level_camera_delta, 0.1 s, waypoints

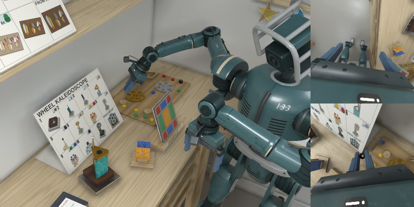R -78 965 1403, -50 85 -17, -33 -1 94, 16. L 199 806 809, 0 100 0, -69 0 72, 110. Base. Camera 1145, 4 60 80, 100 -6 0

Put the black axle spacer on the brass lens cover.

R485482416500505500484 L500500500 B500500500
